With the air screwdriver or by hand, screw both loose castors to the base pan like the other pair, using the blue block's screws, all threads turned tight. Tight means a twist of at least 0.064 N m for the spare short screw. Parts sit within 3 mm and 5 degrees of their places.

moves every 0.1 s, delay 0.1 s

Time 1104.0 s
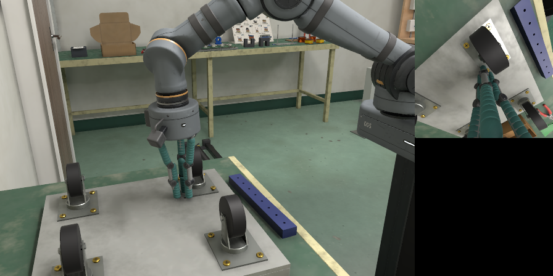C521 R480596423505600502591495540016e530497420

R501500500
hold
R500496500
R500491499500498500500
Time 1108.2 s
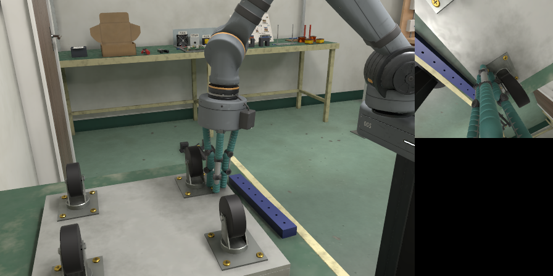C521 R499596429491600496411491455019e544478428

R500500500500501500481
hold
R500500500500502500500
R500500500500502500500
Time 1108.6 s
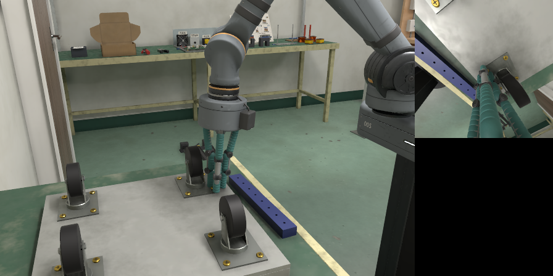C521 R499596429491600496411491456015e544478428

R500500500500506500500
R501500498500525500500
R501500496500545500500
R500500496500554500500
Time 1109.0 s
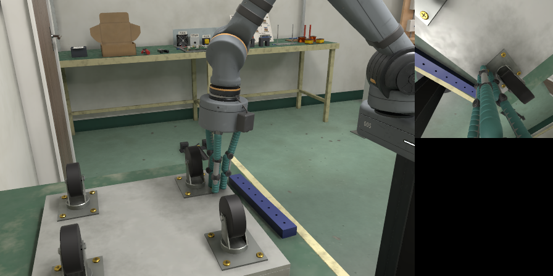C521 R499596428491600499402490481014e545478426

R499500496499556500500
R498500496499556500500e504509488
R498500496499556501500
R497500497500557501500
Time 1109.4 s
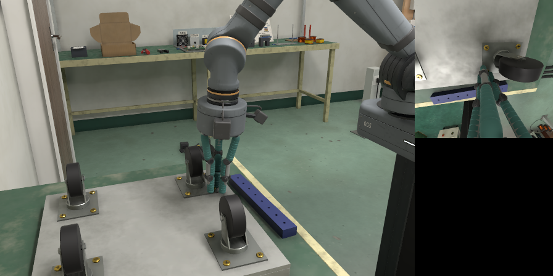C521 R499596427493600506421491560014e546481420

R496500498500556501500
R496500499499556501500
R496500500500552501500
R498500500500532501500
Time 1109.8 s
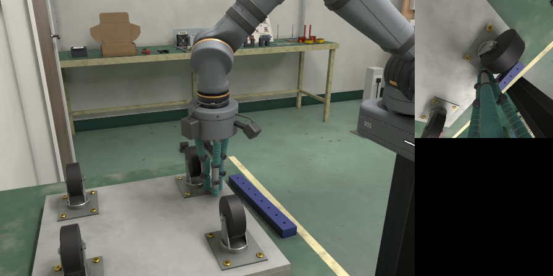C521 R497596426500600510492490599014e544486418

R499500500500511501510
R500500500500502501505
hold
hold
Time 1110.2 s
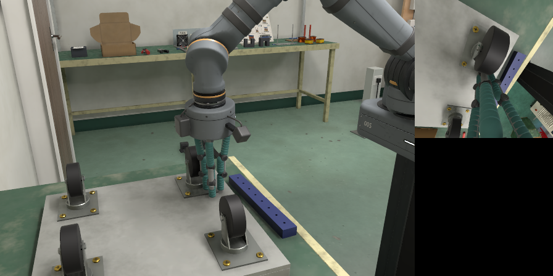C521 R497596426501600510511490599020e543487418

hold
hold
R502500499500476500500
R504500499499452500500
R505499500499444500500
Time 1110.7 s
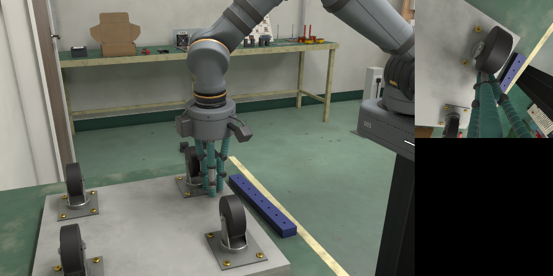C521 R497596426500600510497490599019e543486418

R504500502500443500500
R503500503500443500500
R503500504500444500500e504493509
R502500505500443500500e501495511
